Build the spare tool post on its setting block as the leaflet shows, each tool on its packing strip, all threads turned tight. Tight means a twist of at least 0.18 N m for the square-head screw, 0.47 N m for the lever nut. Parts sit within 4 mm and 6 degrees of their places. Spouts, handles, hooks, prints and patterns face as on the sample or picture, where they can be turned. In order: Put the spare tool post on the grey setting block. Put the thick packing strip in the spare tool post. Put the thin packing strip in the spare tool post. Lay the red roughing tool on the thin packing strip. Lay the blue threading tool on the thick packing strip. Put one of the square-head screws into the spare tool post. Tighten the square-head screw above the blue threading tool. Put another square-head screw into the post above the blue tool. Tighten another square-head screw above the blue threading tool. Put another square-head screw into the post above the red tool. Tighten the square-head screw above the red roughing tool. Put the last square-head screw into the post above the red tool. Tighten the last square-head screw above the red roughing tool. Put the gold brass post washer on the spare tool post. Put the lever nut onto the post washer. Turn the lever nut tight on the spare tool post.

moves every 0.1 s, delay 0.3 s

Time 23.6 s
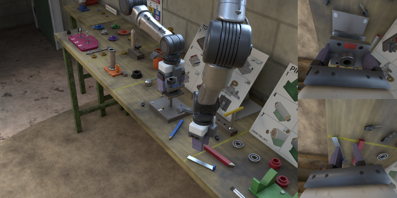C533 R544694471500600500558500581032e544578427 L522675542500600500586500552080e482610611

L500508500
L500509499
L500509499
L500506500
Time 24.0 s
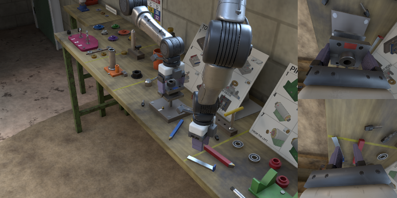C533 R544694471500600500558500581032e544578427 L522679542500600500585500552080e483610610

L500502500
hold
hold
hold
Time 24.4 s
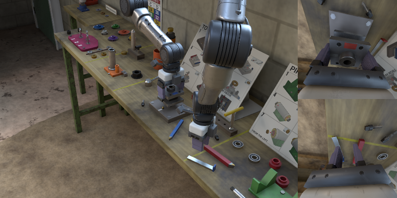C533 R544694471500600500558500581032e544578427 L522685542500600500585500552080e483610609

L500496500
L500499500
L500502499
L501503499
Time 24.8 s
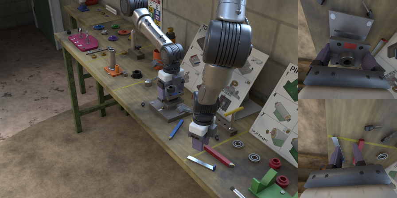C533 R544694471500600500558500581032e544578427 L522685542500600499585500552080e484610608

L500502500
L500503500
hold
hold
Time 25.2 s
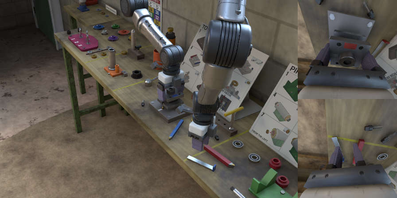C533 R544694471500600500558500581032e544578427 L522687542500600500585500552080e484610607

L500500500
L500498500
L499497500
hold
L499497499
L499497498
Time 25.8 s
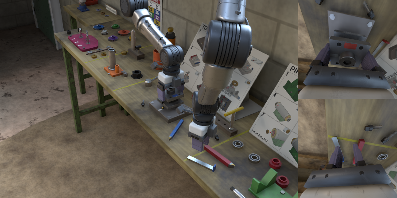C533 R544694471500600500558500581032e544578427 L522687542500600500585500552080e484611607

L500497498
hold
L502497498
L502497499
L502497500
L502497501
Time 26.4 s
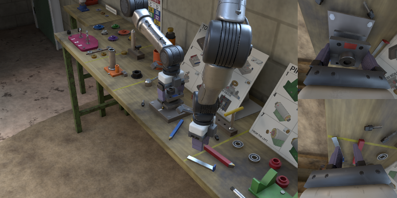C533 R544694471500600500558500581032e544578427 L522687542500600500585500552080e484611607

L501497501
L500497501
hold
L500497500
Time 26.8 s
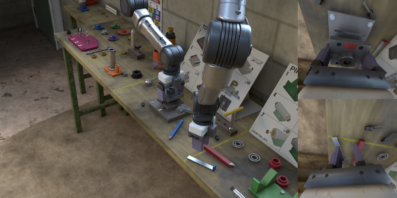C533 R544694471500600500558500581032e544578427 L522687542500600500585500552080e484611607

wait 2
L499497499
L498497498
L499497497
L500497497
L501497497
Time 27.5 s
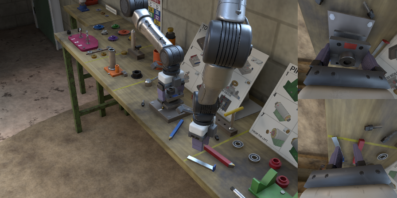C533 R544694471500600500558500581032e544578427 L522687542500600500585500552080e484610607

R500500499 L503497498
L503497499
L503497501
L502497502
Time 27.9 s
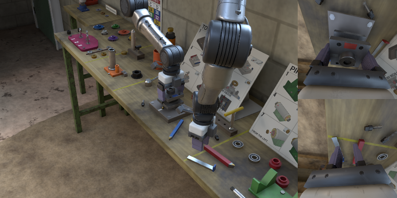C533 R544694471500600500558500581032e544578427 L522687542500600500585500552080e484611607

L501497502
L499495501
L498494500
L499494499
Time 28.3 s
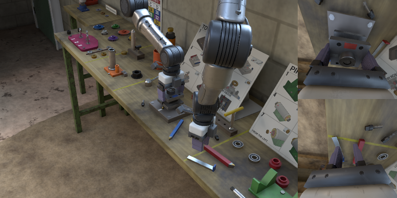C533 R544694471500600500558500581032e544578427 L522688542500600499585500552080e484611608

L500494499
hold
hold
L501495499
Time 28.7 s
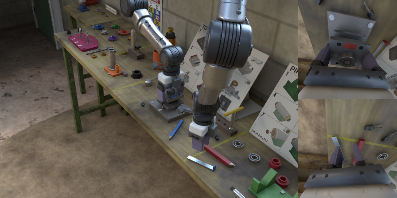C533 R545694471500600500558500581032e544578427 L522688542500600500585500552080e484611607

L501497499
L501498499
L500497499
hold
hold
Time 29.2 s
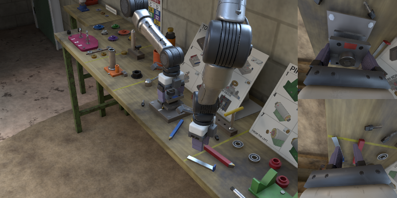C533 R544694471500600500558500581032e544578427 L522689542500600500585500552080e484611607

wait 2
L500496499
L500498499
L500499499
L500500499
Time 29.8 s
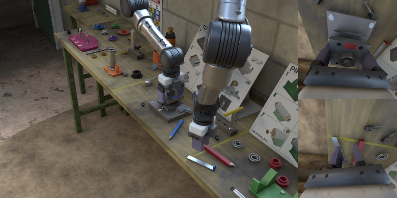C533 R544694471500600500558500581032e544578427 L522689542500600500585500552080e484611607

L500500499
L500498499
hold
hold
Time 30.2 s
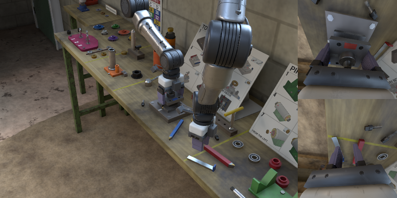C533 R544694471500600500558500581032e544578427 L522692542500600500585500552080e485611606

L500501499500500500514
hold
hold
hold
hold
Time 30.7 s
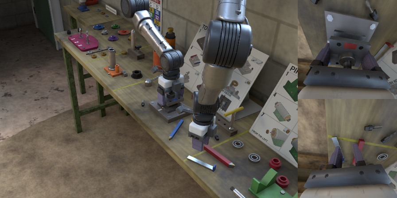C533 R544694471500600500558500581032e544578427 L522692542500600500585500552080e485611605

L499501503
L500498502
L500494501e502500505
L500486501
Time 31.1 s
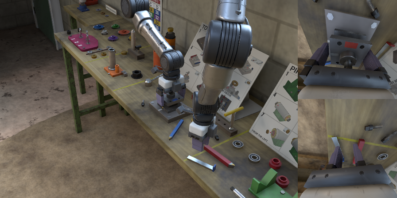C533 R544694471500600500558500581032e544578428 L522692541500600499585500552094e485611605

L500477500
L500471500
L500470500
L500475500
